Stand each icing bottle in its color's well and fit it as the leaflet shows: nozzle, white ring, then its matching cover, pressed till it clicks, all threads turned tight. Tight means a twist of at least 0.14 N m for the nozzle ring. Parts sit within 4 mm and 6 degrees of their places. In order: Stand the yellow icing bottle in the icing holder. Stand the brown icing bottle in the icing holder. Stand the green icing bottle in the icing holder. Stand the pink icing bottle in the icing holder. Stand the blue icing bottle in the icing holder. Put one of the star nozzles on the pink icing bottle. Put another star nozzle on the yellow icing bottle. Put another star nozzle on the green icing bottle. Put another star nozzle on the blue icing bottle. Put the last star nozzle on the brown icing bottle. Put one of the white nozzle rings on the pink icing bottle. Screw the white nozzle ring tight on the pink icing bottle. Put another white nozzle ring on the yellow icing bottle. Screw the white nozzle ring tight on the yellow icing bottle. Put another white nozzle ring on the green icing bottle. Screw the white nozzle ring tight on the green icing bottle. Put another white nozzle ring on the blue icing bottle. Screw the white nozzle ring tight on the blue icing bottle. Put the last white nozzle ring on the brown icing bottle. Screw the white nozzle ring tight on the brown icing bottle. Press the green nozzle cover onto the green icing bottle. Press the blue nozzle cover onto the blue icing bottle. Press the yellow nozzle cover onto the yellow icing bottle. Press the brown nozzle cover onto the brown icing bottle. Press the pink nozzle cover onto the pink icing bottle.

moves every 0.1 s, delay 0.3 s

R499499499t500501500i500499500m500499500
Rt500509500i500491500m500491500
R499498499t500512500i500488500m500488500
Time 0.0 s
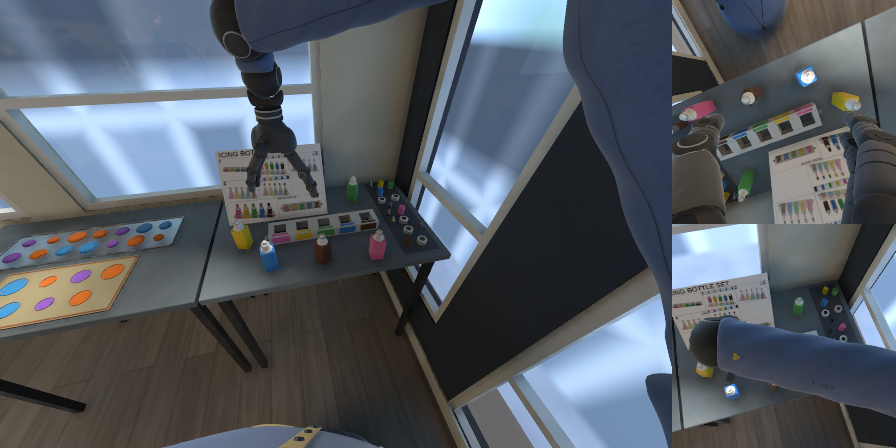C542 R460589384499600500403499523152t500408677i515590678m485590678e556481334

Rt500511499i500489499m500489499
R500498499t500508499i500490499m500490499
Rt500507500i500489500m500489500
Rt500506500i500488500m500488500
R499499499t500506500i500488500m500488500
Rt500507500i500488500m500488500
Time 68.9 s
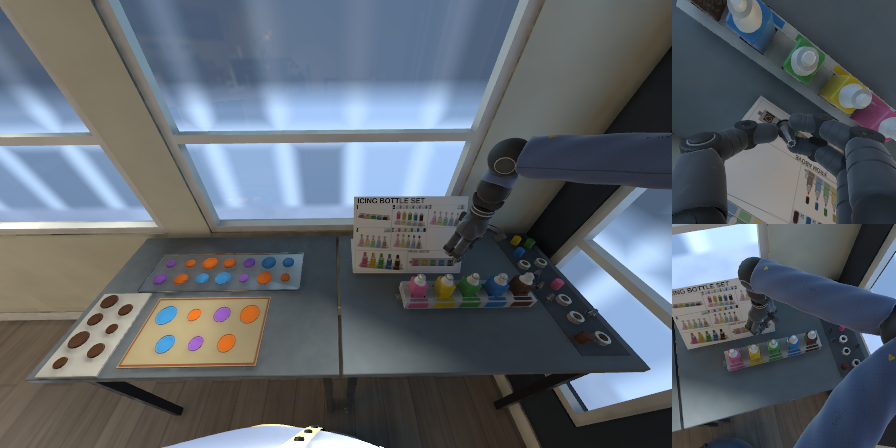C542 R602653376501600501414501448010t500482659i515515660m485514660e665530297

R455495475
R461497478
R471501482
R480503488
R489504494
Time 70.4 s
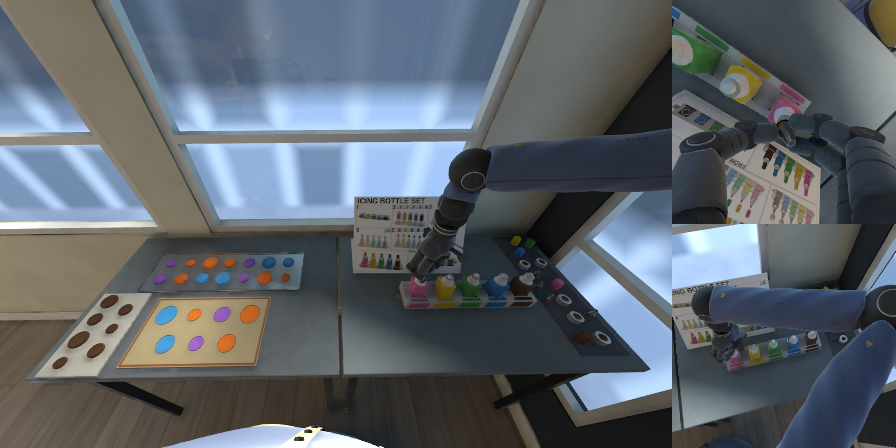C542 R567652356493600496415492448010t500482659i515515660m485514660e659531305

R498508500
R498507499
R499505499
R499502499
hold
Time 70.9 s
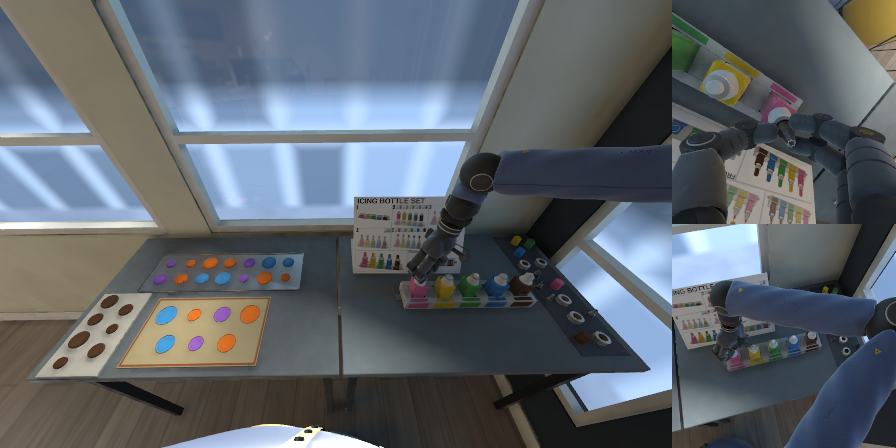C542 R566656356482598489416480449010t500482659i515515660m485514660e662537303

hold
Rt500501499i500499500m500499500
Rt500499500i500499500m500499500
Rt500498500i500502500m500502500
Rt500497500i500503500m500503500
Rt500496500i500505500m500505500
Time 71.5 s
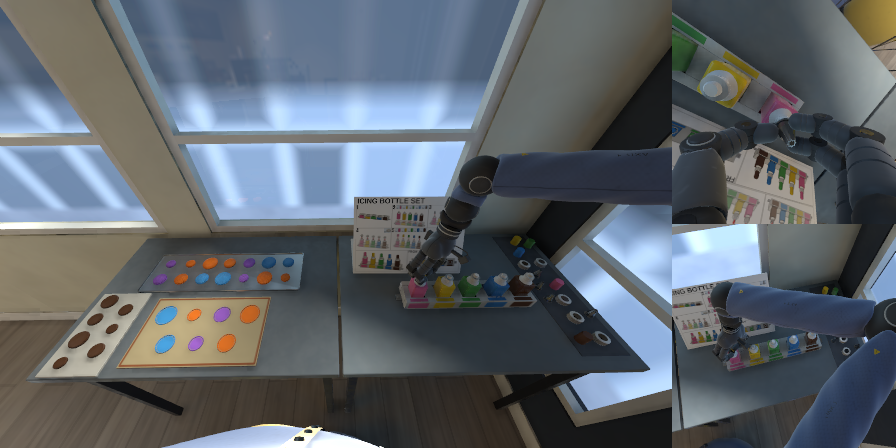C542 R566656356482598490416480449010t500482659i515515660m485514660e662537303

Rt500492500i500509500m500509500
Ri500509500m500509500
hold
hold
hold
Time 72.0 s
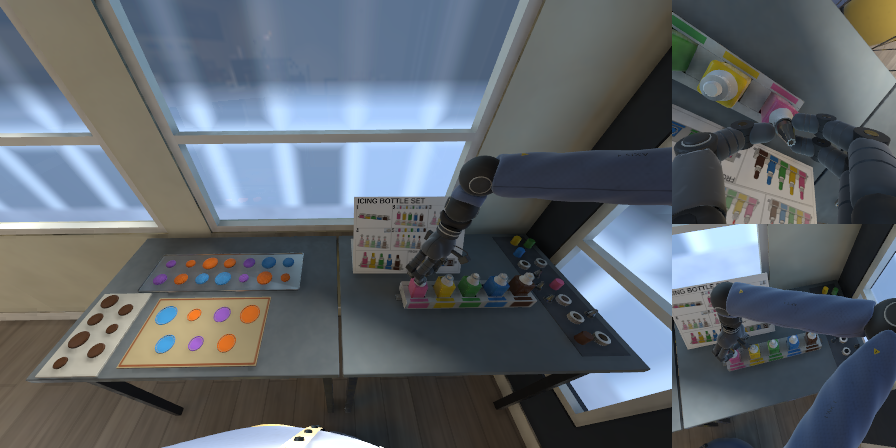C542 R566656356482598490416480449020t500477659i515520660m485520660e662537303

hold
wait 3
R499487499t500503500i500499500m500499500
R501474500t500504499i500497499m500498499e502484493
R509467501500501499500t500502500i500499500m500499500
R520468502500503498500t500502499i500498499m500498499
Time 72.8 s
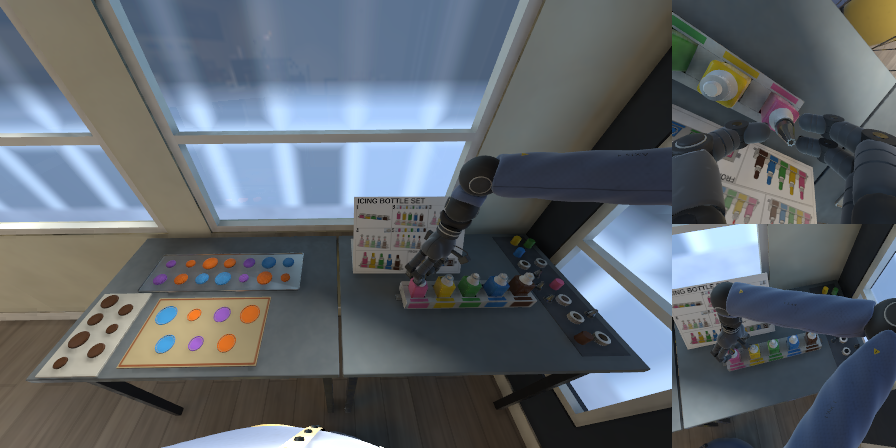C542 R566655356482598490416480449031t500473658i515526660m485526660e662536302

R535479505500504498500
R548492508500504498500
R553502509500505497500t500501500e515501477
R553505509500505497500t500499501i500499501m500499501e513501479
R551506509501505497500i500499500e512505481
